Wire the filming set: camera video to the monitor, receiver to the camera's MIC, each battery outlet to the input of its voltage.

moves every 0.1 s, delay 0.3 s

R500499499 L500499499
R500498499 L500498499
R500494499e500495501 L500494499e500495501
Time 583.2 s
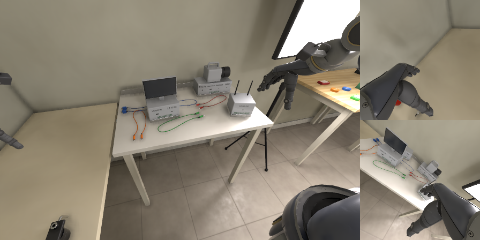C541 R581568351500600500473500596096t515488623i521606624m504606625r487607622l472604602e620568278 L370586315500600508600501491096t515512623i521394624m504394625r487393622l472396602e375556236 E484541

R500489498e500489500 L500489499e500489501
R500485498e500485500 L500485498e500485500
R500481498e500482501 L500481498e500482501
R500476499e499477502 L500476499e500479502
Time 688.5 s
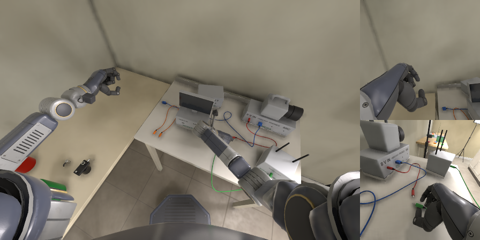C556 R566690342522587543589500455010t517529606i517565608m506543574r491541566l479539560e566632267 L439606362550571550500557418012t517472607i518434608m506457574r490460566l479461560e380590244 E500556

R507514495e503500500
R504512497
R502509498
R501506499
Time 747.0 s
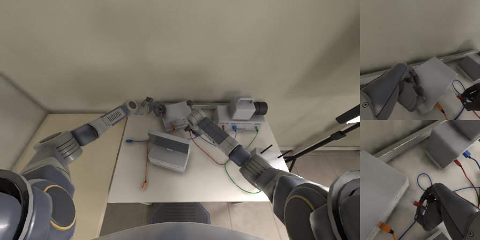C556 R514687352447585506581549532000t518536606i519556608m507545563r490543556l478542551e568627278 L482673372566574484488489401004t517467606i518440607m506457574r490460566l478461560e411606290 E500556

hold
hold
R500501502
R500501505499502501500
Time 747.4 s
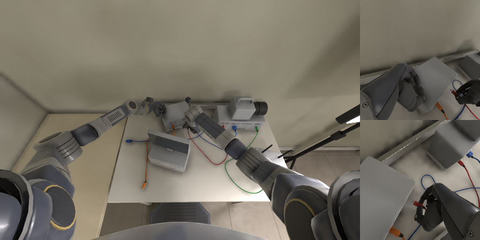C556 R512687356447584507582549529000t518536606i519556608m507545563r490543556l478542551e566625283 L482673372565574484488489401004t517467606i518440607m506457574r490460566l478461560e411606290 E500556

R499501508499503501500
R499501509500502501500
R499501508
R499501507
R500501506
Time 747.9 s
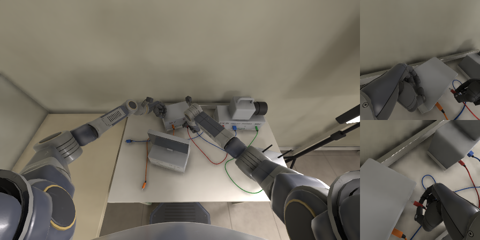C556 R512687358446584508582550527000t518536606i519556608m507545563r490543556l478542551e565624285 L482673372565574484488489401004t517467606i518440607m506457574r490460566l478461560e411606290 E500556

R500501505
Rt502510496i502489492
Rt503512495i503487491
R499500503500500500500t503514493i501485489
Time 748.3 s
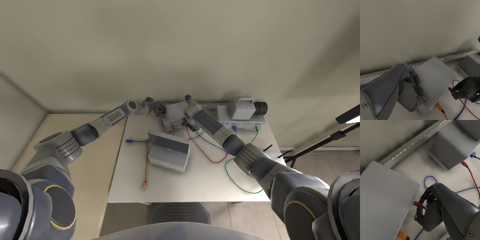C556 R511687360446584508582550527000t517536606i519556608m507545563r490543556l478542551e564623287 L482673372565574484488489401004t517467606i518440607m506457574r490460566l478461560e411606290 E500556

Rt503515491i499482486
Rt504514492i503484488
Rt503510495i502488491m500501499l500500499
R501501503t504512494i503486490 Lm499500500
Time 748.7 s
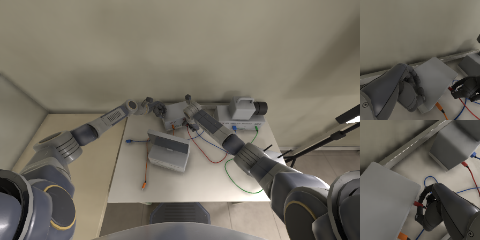C556 R511687360446584508582550526000t517536606i519557608m507545563r490543556l478542551e563623287 L481673372565574484488489401004t517467606i518440607m506457574r490460566l478461560e410606290 E500556

R499500506499501500500t503515492i503483487
R497499509500502500500t504519489i503480484m500500501 Lr500501500
R498499510500503500500t505522486i506478481 Lm501500500
R498499511t506525483i507476478
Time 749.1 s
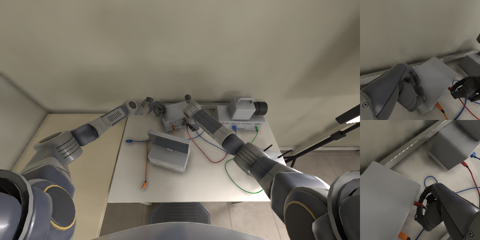C556 R511687360446584508582550526000t517536606i520557608m507546562r490543556l478542550e563623287 L482673372565574484488489401004t517467606i518440607m506457574r490460566l478461560e410606290 E500556

R497499511500502500500t506528480i507474475l501500501
R497498512t507529478i508473473 Lr500499500
R496497514501502501500i508472473
R496497514t507528477i507471475 Li495484507
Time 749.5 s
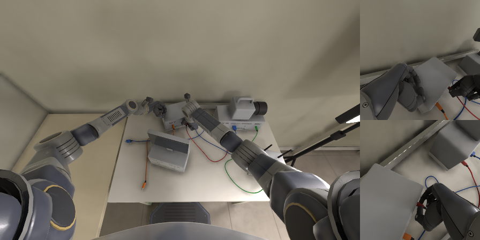C556 R510687362447584509583550523000t517537606i518557608m507546563r490543556l478542550e561621290 L481673372565574484488489401004t517467606i518439607m506457574r490460566l478461560e411606291 E500556

L504514499m499500500
L504515499
hold
Li495485507
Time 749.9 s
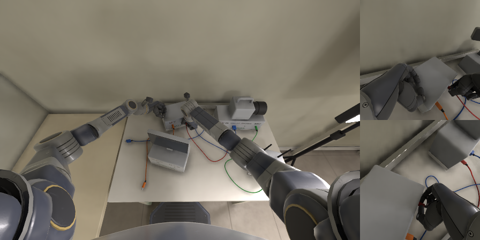C556 R509687364447584510584550521000t514540605i518559608m507546563r490543556l478542551e560620291 L481673373565574484488489401004t517467606i518438608m507456574r490460566l478461560e410606291 E500556

R499499510
R500499506500500500500
R501500502
R501501499 Li495485508
R501501498 Lr499500500
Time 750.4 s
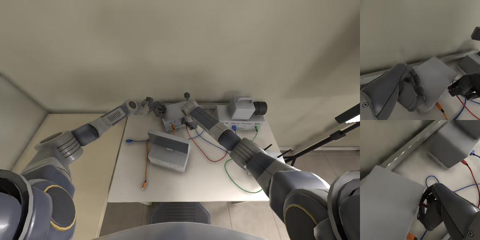C556 R509687364447584511584551520000t513540604i518560608m507546563r490543556l478542551e560621291 L481673373565574484488489401004t517467606i518439607m506457574r490460566l478461560e411607291 E500556

R501501499499500500500 Li495484508m501500500
L503513497m501499500r499500501
hold
Rt506524481i506472478 L503513497m500499501
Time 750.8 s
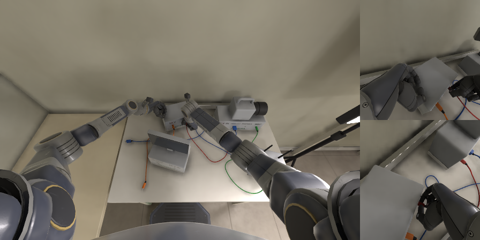C556 R510687362447584511584551520000t515540605i519560608m507546563r490543556l478542551e561621289 L482673372566574484488489401003t517467606i518441607m506457574r490460565l478461560e411606290 E500556

Rt503512492i503485492 L503512497i495483508
Rt500499500i500499500
R502502499t500499500i500502500 Lr500499501
R501502499t500498500i500503500
Rt500497500i500504500 Li495483507
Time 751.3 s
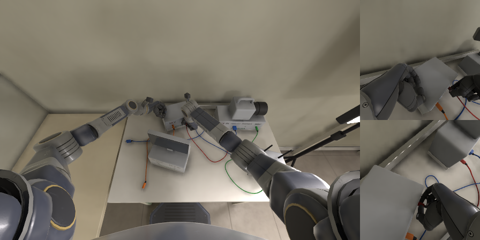C556 R510687362447584511584551520000t515540605i518559608m507546563r490543556l478542551e561621289 L482673372566574484489489401003t517467606i518440607m506456574r490460566l478461560e411606290 E500556

Rt501490500i500507499m500499504r500499502l500499501
Ri499506500m500499506r500498506l501498505 Li495483507
Rt502494501i500501500m500500506r500499504l500499503
Rm500500506r500497504l500499505 Li495482507
